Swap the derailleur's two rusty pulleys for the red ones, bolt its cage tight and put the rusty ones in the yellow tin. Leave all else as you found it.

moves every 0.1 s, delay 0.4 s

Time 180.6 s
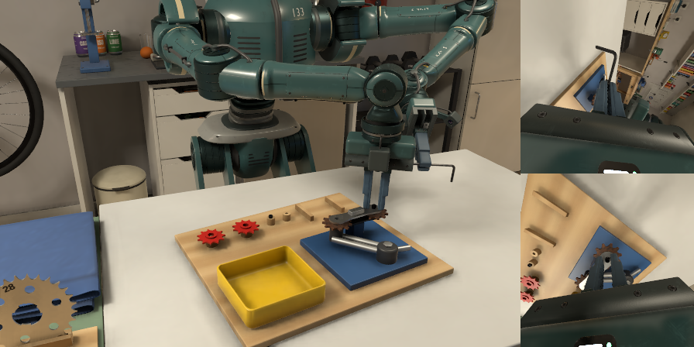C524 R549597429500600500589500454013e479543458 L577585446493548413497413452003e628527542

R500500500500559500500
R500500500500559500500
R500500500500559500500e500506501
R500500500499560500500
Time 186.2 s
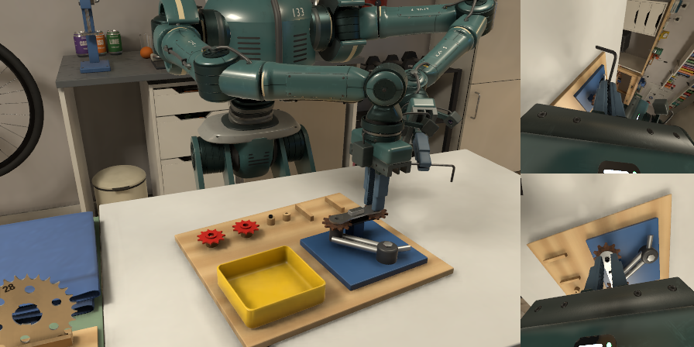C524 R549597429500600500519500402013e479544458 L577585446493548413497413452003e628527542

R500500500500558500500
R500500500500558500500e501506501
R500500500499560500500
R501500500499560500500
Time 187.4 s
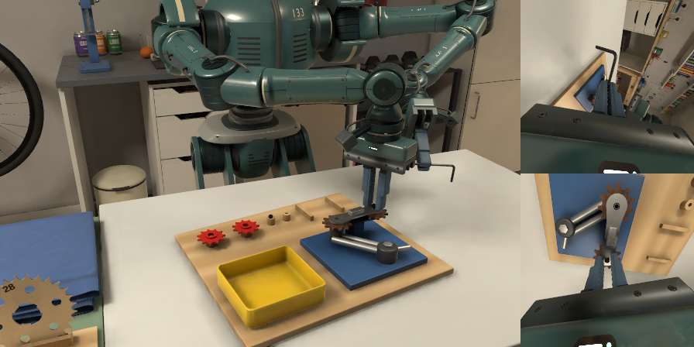C524 R549597429500600500441500581013e480548459 L577585446493548413497413452003e628527543

R500500500500441500500
R500500500500440500500
R500501500500440500500
R500501500500441500500
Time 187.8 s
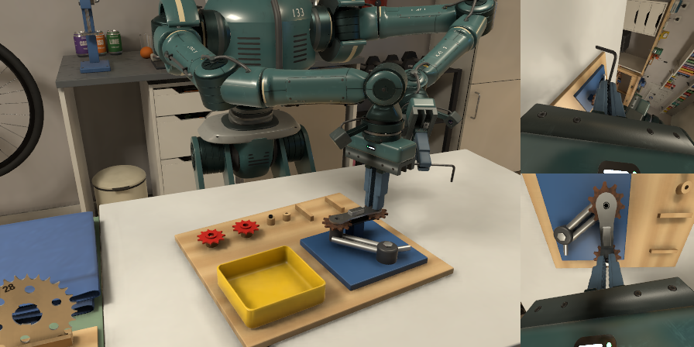C524 R549597429500600500415500552006e480547458 L577585446493548413497413452003e628527543

R500501500500441501500
R499501500500440501500
R499501500500440500500
R499501500501441500500e500501500
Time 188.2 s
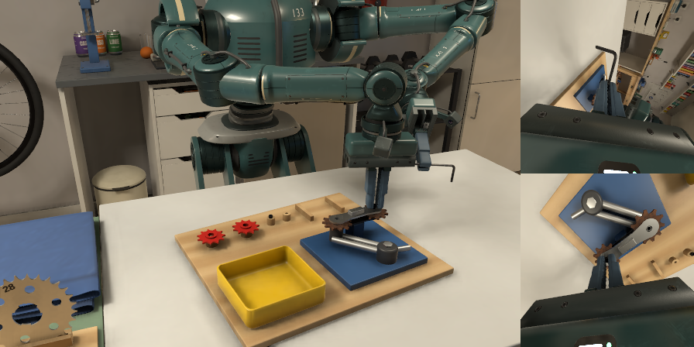C524 R549596429500600500403500476006e479545458 L577585446493548413497413452003e628527543

R499501500501441501500
R499501500500441500500
R499501500500440500500
R499501500500441501500
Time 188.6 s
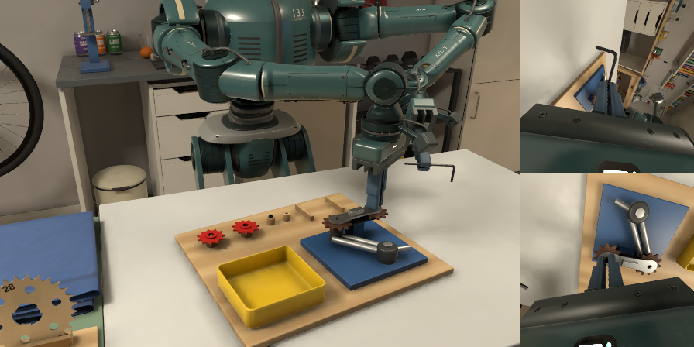C524 R549596429500600500468500405006e479544458 L577585446493548413497413452003e628527543

R499501500500441501500
R499501500500441500500
R499501500500441500500
R499501500500441501500
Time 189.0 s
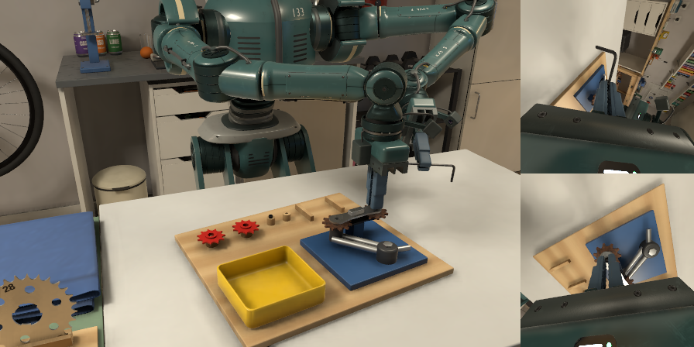C524 R549596429500600500545500411006e479543458 L577585446493548413497413452003e628527543

R499501499500440501500
R499501499500441501500
R499501499500440500500
R500501499500440500500
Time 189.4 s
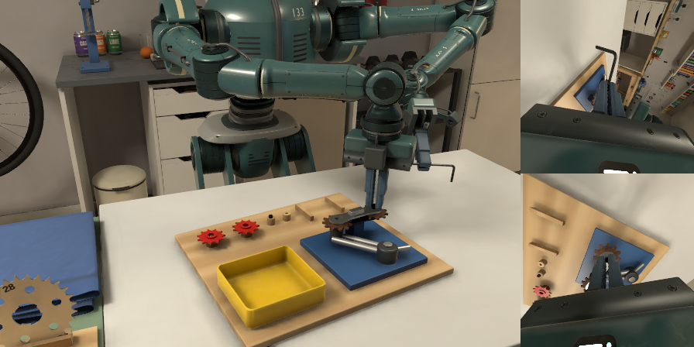C524 R549596429500600500598500479006e479542457 L577585446493548413497413452003e628527542

R500501500500445501500
R500501500500466501500
hold
hold
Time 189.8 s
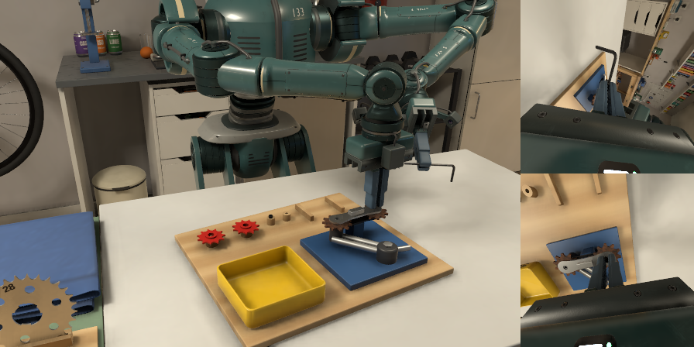C524 R549596429500600500576500564006e479541457 L577585446493548413497413452003e628527542

R500501500500500500500
hold
R500501500500505500510
R500501500500526500507
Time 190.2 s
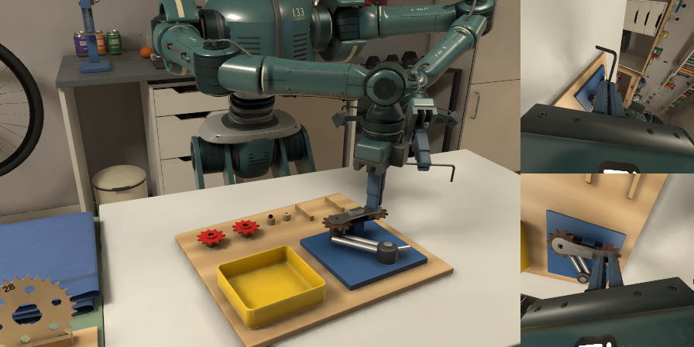C524 R549596429500600500554500584006e479541457 L577585446493548413497413452003e628527542

R500501500500547500500
R500500500500558500500e499506501
R500500500500559500500
R500500500500560500500
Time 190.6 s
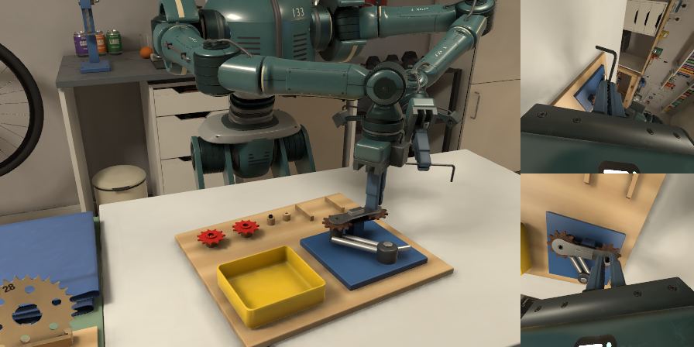C524 R549597429500600500566500575015e479541457 L577585446493548413497413452003e628527543

R500499500499559500500
R500500500500559500500
R500500500500560500500
R501500500500559500500
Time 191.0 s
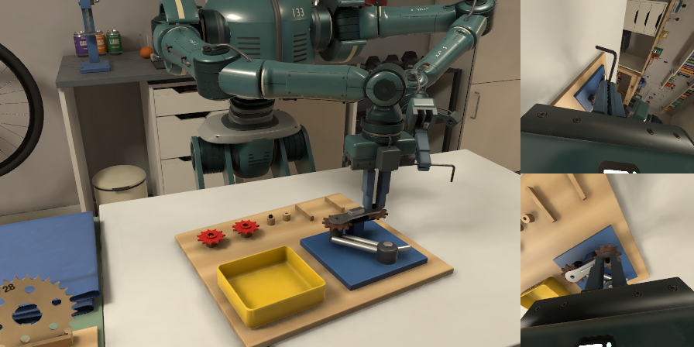C524 R549597429500600500599500485013e479543458 L577585446493548413497413452003e628527543

R501500500499560500500
R500500500499559500500
R500500500500560500500
R500500500500559500500
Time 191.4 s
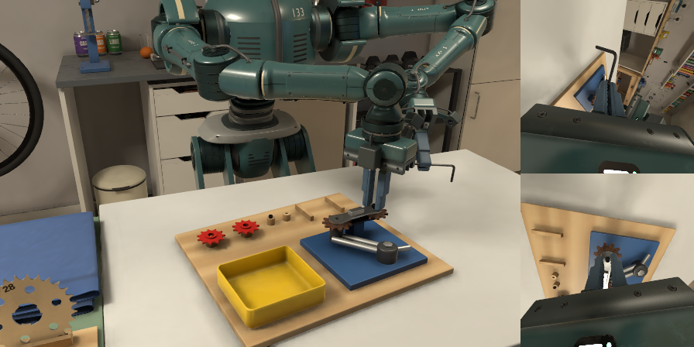C524 R549597429500600500559501419013e480543458 L577585446493548413497413452003e628527543

R500500500500559500500
R500500500500559500500
R500500500499560500500
R500500500499559500500e500507501
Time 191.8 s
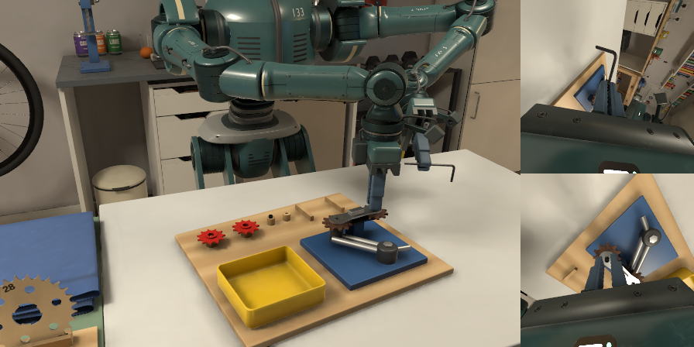C524 R549597429500600500473500404013e480544458 L577585446493548413497413452003e628527543

R500500500500551500487
R500500500500510500500
R500500500500465500500
R500500500500444500500
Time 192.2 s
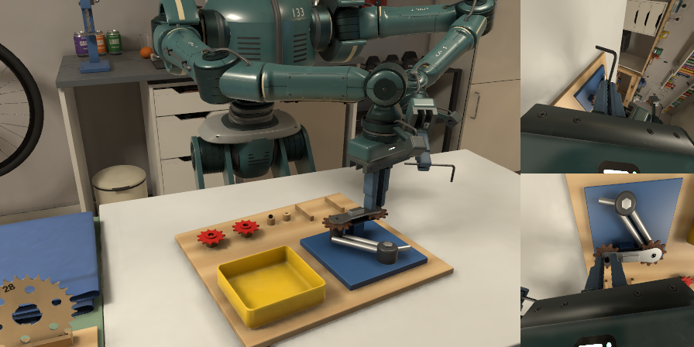C524 R549596429500600500408500460013e480545458 L577585446493548413497413452003e628527543

R500500500500441500500
R499500500500440500500
R499500500500440500500
R499500500500440500500
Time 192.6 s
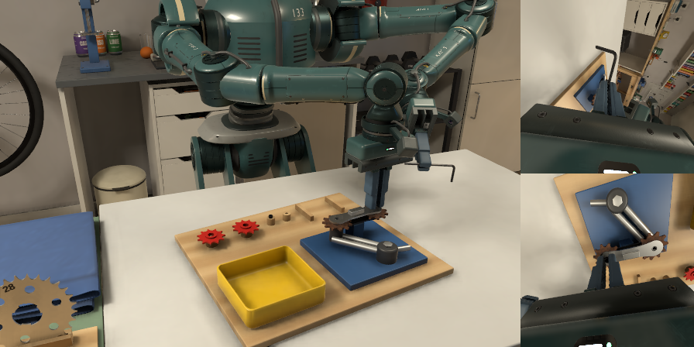C524 R549597429500600500423500437007e480545458 L577585446493548413497413452003e628527543

R499500500500441501500
R499500500500441501500
R499500500500440500500
R499500500500440500500
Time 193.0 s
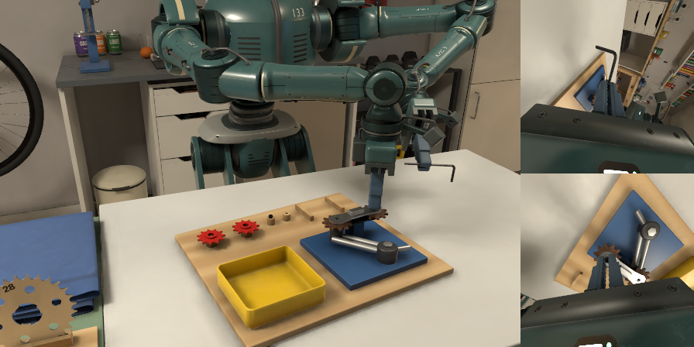C524 R549596429500600500502500400007e479544458 L577585446493548413497413452003e628527543

R499500500500440501500
R499500500500440501500
R499500500501441500500
R500500500501442500500
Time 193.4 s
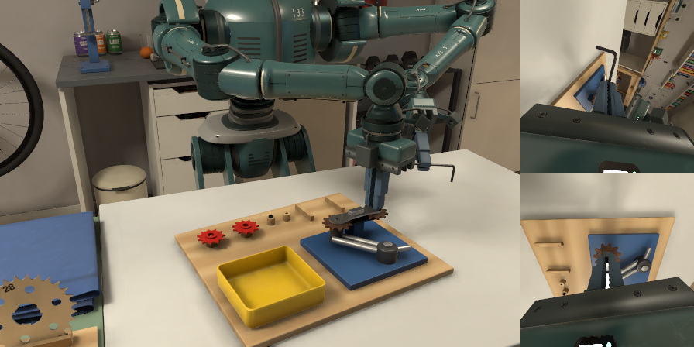C524 R549596429500600500579500439007e479542457 L577585446493548413497413452003e628527543

R500500500500441500500
R500500500500440500500
R500500500500445500500
R500499500500465500500
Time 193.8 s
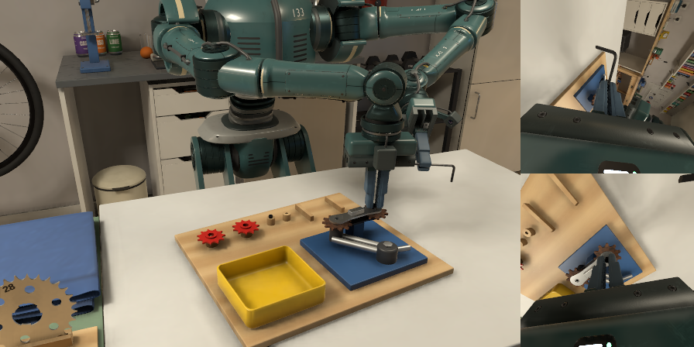C524 R549596429500600501597500523007e479541457 L577585446493549413497413452003e628527543

R500497500500488500500
hold
hold
hold
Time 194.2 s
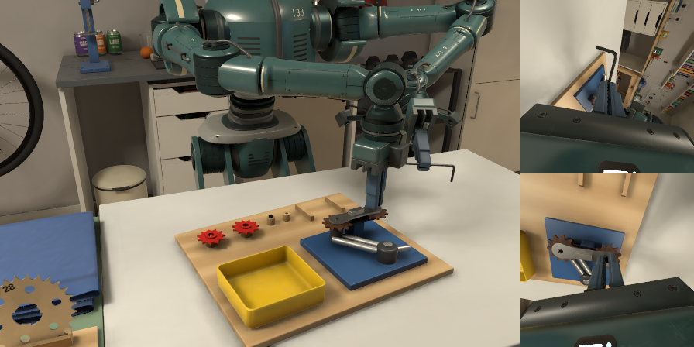C524 R549596429500600500556500583007e479541457 L577585446493548413497413452003e628527543

R500494500
R498489501500502500500
R489490505500511500500
R479494509500522500500e472504489
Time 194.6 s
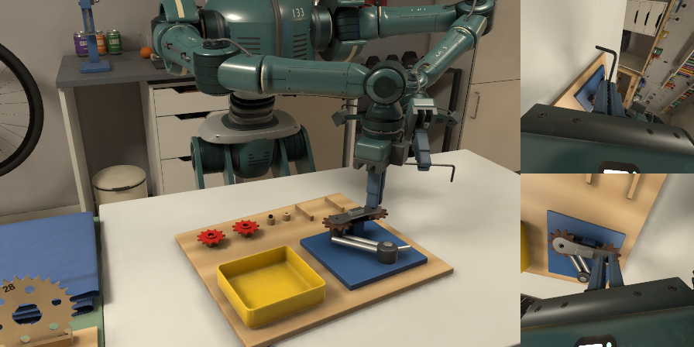C524 R549596429500600500554500584007e479540457 L577585446493548413497413452003e628527543

R472497512500532500500
R469500514500538500500
R470500514501541501500
R471500513501542501500
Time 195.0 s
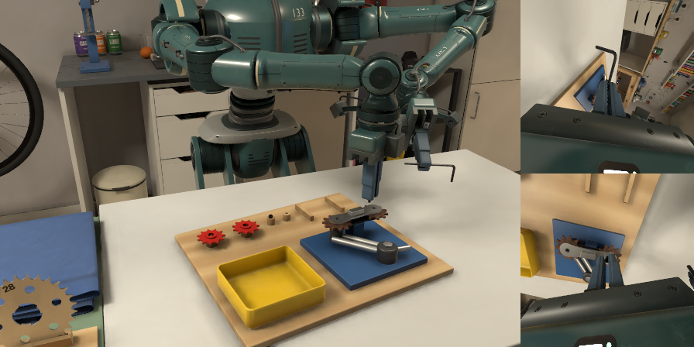C524 R544592431500600500567500574007e473540455 L577585446493548413497413452003e628527543

R473501512500542500500
R473502512500543500500
R472503512501543500500
R472504512501542500500
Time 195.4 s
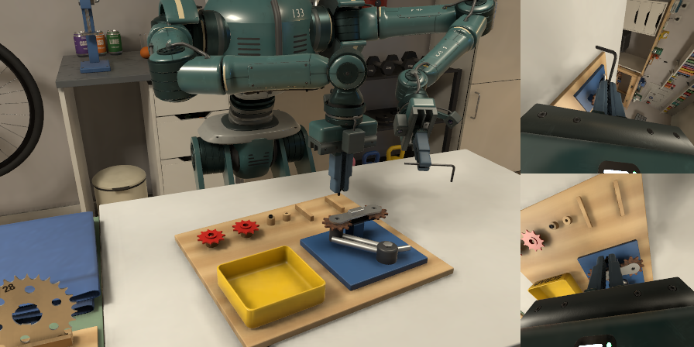C524 R531591437500600500597500522007e457542451 L577585446493548413497413452003e628527543

R472510513500542501500
R475516512500541501500
R483520508500534500500
R491521504500525500500
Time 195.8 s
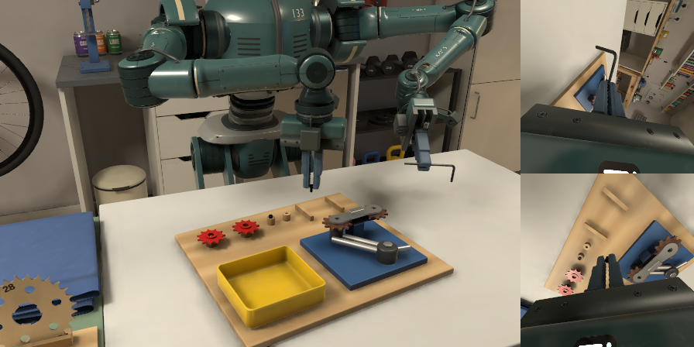C524 R519593442501600500591500460007e444544450 L577585446493548413497413452003e628527543

R497515501501514500500
R499507500500506500500
hold
R500501500500501500500
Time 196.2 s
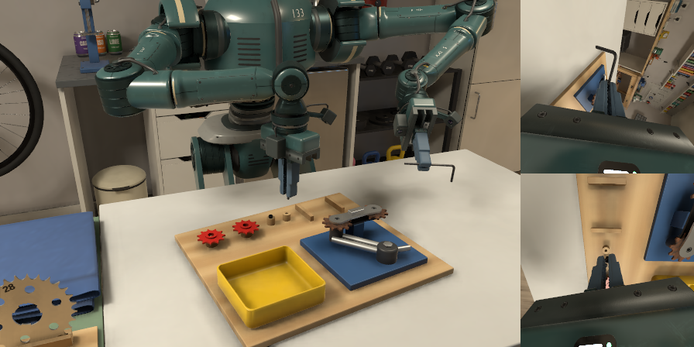C524 R511601445500600500560500420007e436549452 L577585446493549413497413452003e628527543

R500500500
hold
hold
R501504500
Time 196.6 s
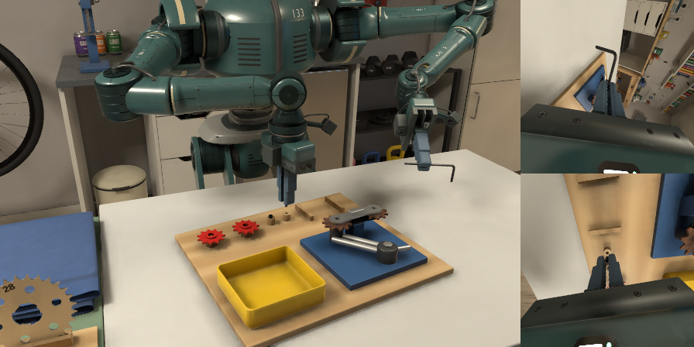C524 R511603445500600500555500417007e436550452 L577585446493548413497413452003e628527543

R502508501
R501508501
R500505500
R499504499
R499504499
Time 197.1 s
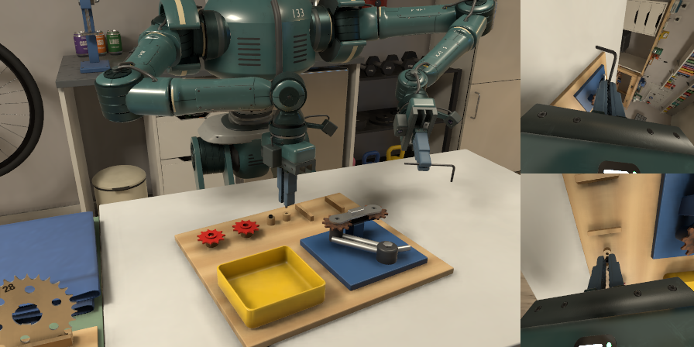C524 R511604446500600500555500417007e436551452 L577585446493549413497413452003e628527543

R499504500
R500504500
hold
hold
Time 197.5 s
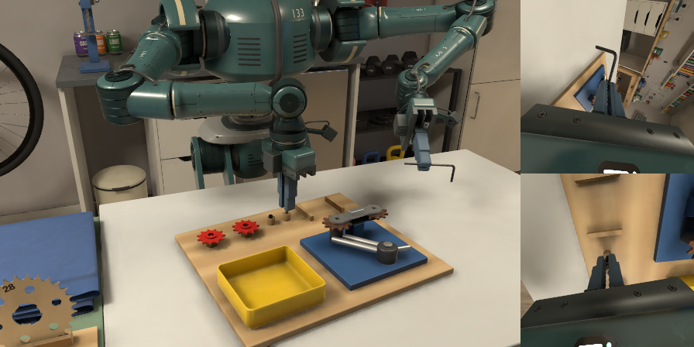C524 R511606445500600500555500417007e436552452 L577585446493548413497413452003e628527543

hold
R500502500
R500505500500500500510
R500504500500500500507
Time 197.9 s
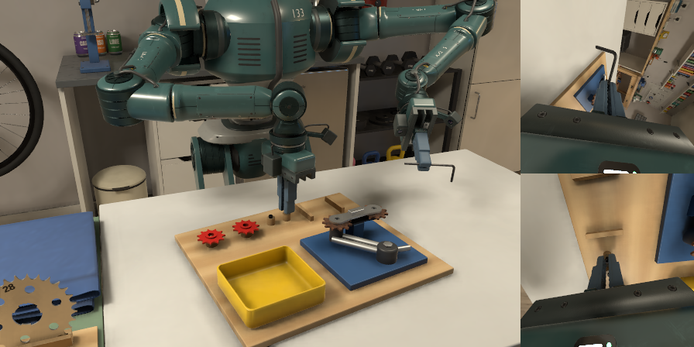C524 R511607445500600500555500417007e436552452 L577585446493548413497413452003e628527543

hold
hold
R500499500
R500494500
R500488500500501500500
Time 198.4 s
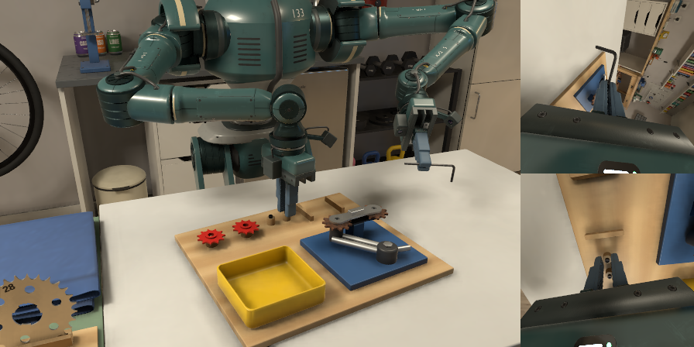C524 R511609445500600500555500417014e436553452 L577585446493549413497413452003e628527543

R501480499501510497500
R503474498503520494526
R508472495504528492500
R513473491503533490500
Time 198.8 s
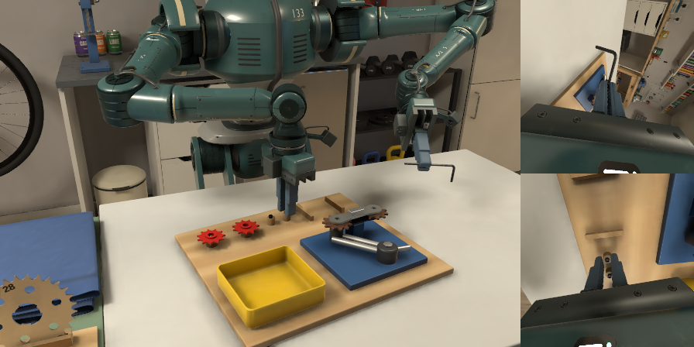C524 R511607445500600500555500416014e436552452 L577585446493548413497413452003e628527543

R517478488501536489500
R519484486500536489500
R521491485499536489500
R523495484497536489500
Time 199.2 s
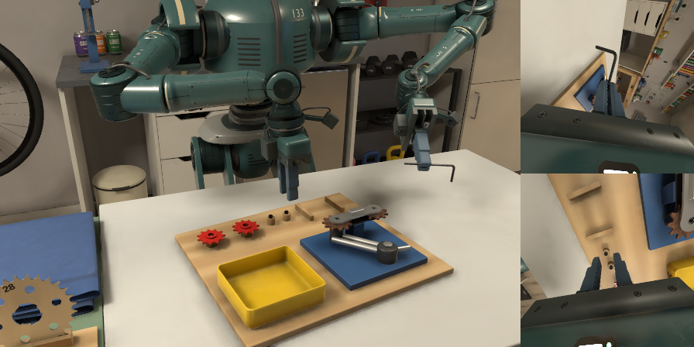C524 R514596444510599503525500403032e433549452 L577585446493548413497413452003e628527543

R524498484495536490500
R525500483494536490500
R525501482493535491500
R526500482492534493500
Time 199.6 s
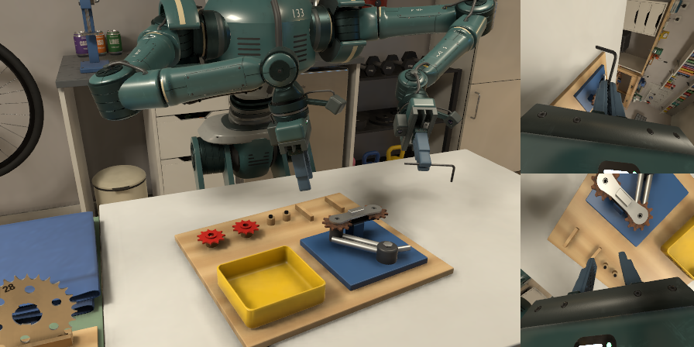C524 R522590437526596492470500405040e435550452 L577585446493549413497413452003e628527543

R523500484493527495500
R519500486495520496500
R510500492497511498500
R503499498
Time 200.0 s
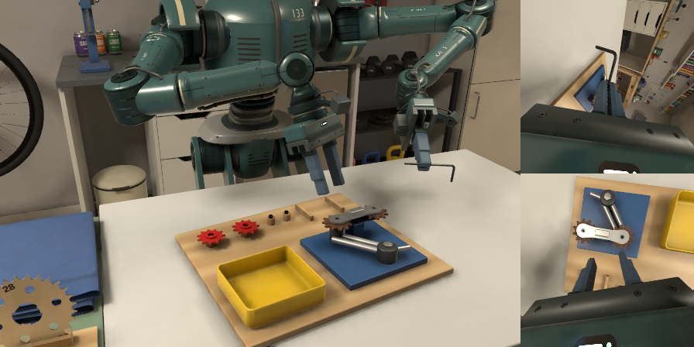C524 R533589430528590468425500433040e445552452 L577585446493549413497413452003e628527543

hold
hold
hold
hold
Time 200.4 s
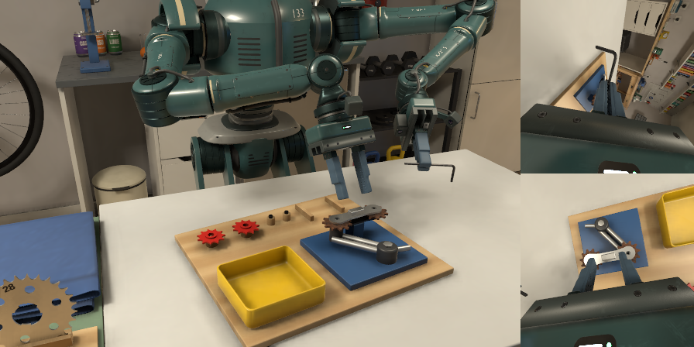C524 R540589425523587456411500454040e453553452 L577585446493548413497413452003e628527543

R501507496
R502514493500501499500
R503515494
R502511496
R501507498
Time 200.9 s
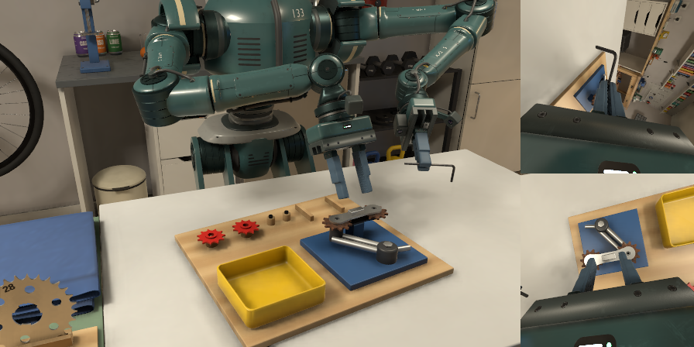C524 R540590425523587456411500454040e453553452 L577585446493548413497413452003e628527543

R501505499
hold
hold
R500500500500500500476
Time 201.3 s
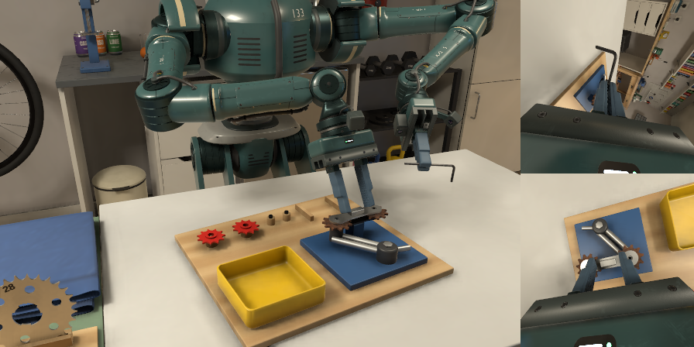C524 R541595423523587456411500455040e453555453 L577585446493548413497413452003e628527543

hold
hold
hold
hold
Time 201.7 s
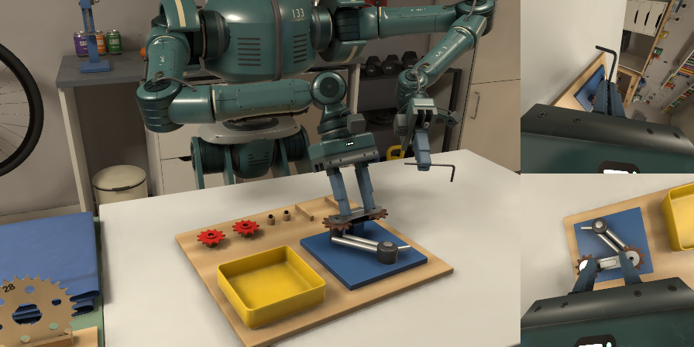C524 R541596423523587455411500455035e453556453 L577585446493548413497413452003e628527543

hold
R500495500
R499491502
R493490509
R487493518
R481501526
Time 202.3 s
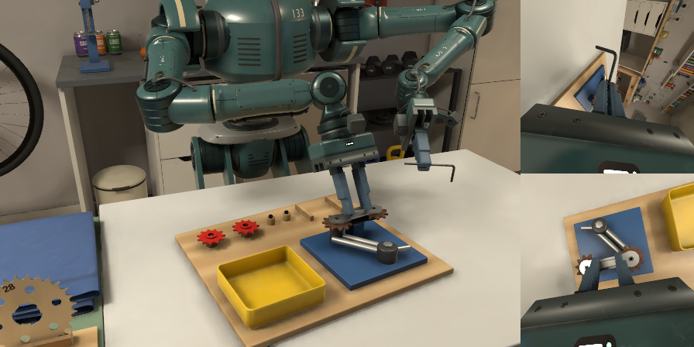C524 R541596423523587456411500455027e453555453 L577585446493548413497413452003e628527543

R479511530
R483525524
R490535514
R496534506
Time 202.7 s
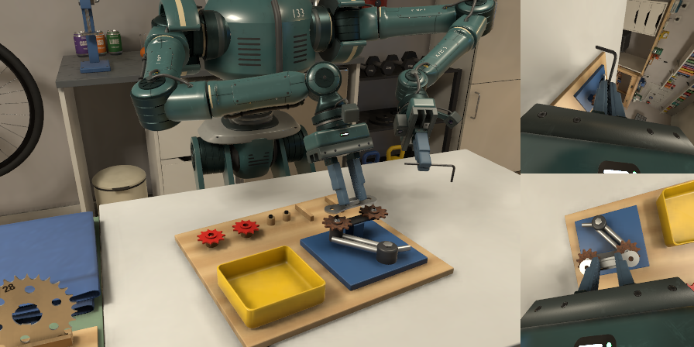C524 R536593430523586455411501455027e448555452 L577585446493548413497413452003e628527543

R499526502
R500517500
R500509500
R500503500
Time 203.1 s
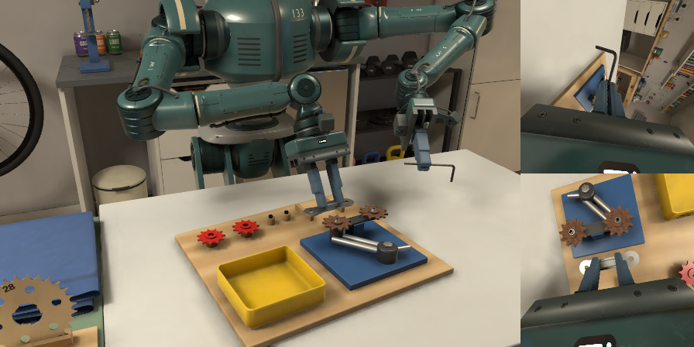C524 R531604437523586455411500455027e443562455 L577585446493549413497413452003e628527543

R500501500
R500501500
hold
hold
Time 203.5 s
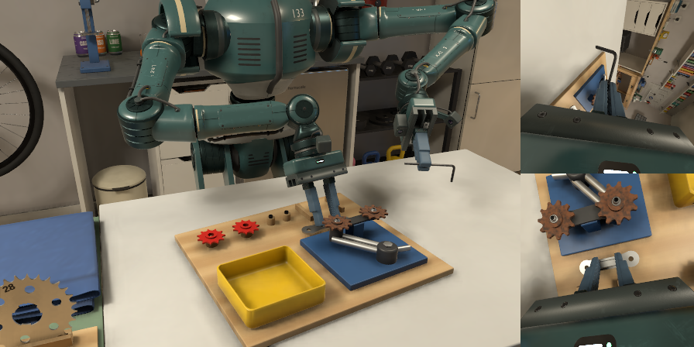C524 R531610437523586455411500455027e443565455 L577585446493548413497413452003e628527543

R500501500500500500513
hold
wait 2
R500496500
R500488500
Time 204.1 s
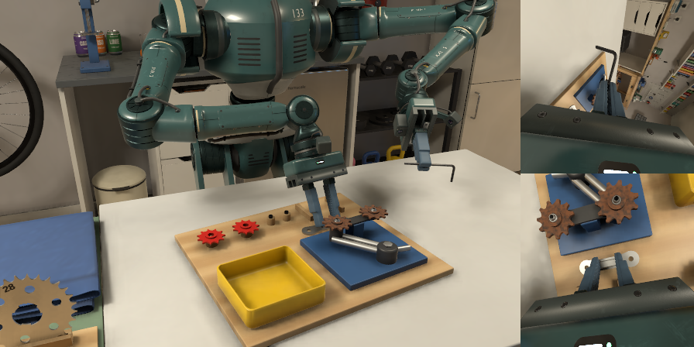C524 R531610437523586455411500454032e443565456 L577585446493548413497413452003e628527543

R500481499500496500500
R500479499500489500500
R500479497500483500522
R500479495500478500500
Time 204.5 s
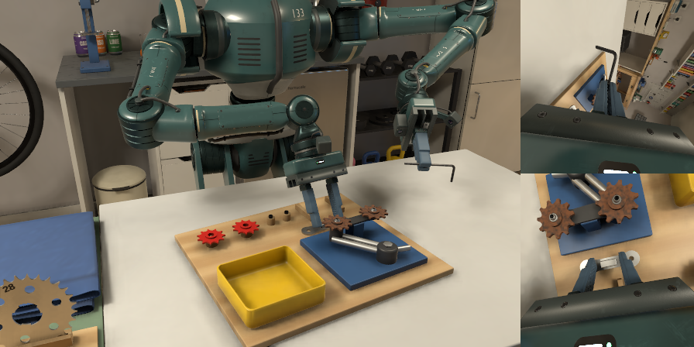C524 R531609437523586455411500455040e443564455 L577585446493549413497413452003e628527543

R500480492500475500500
R499483489501474500500
R499487484500474500500
R500492481500474499500
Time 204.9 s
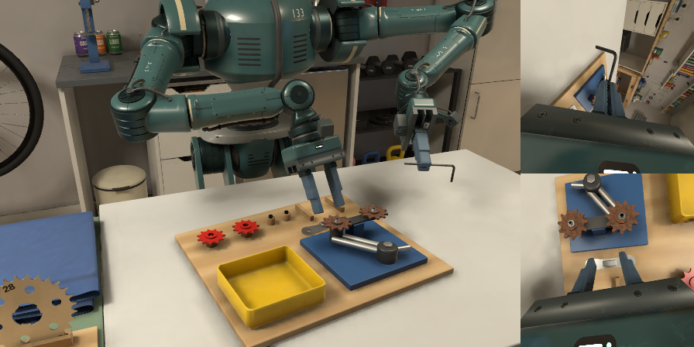C524 R531600436531586460421500438050e438558454 L577585446493548413497413452003e628527543

R500496479500474499500
R500499478500475500500
R499501480500479500500
R499501484499483500500
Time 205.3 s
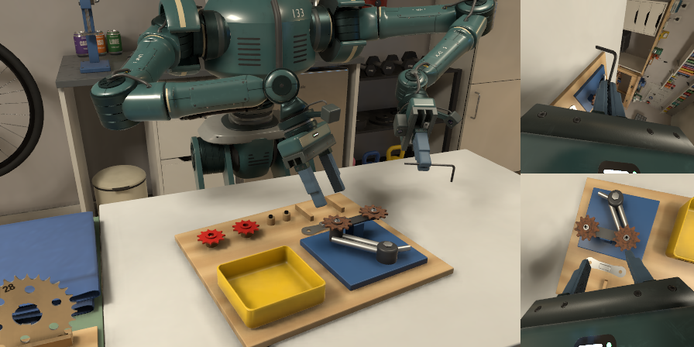C524 R530593430544587476451500413062e432553453 L577585446493548413497413452003e628527543

R500501489499489500500
hold
hold
hold
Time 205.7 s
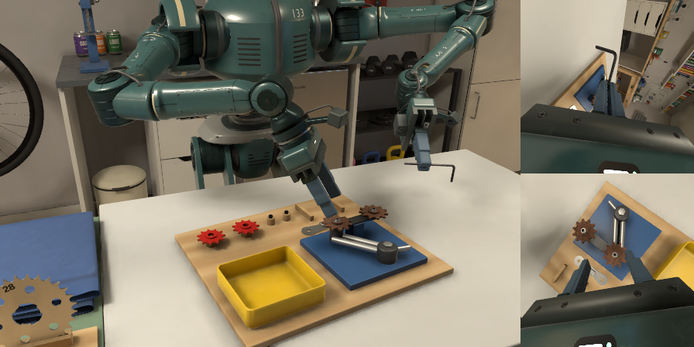C524 R530593421550586492483501401062e433553453 L577585446493549413497413452003e628527543

R499500500500500500500
hold
hold
R503508500
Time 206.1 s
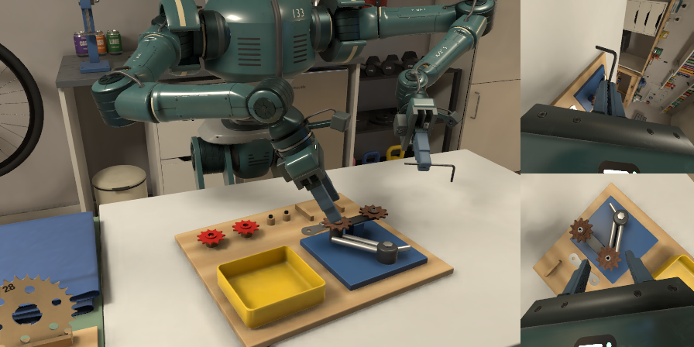C524 R530593420550586495490500401062e434553453 L577585446493548413497413452003e628527543

R505515500
R505515500
R504511499
R503507499
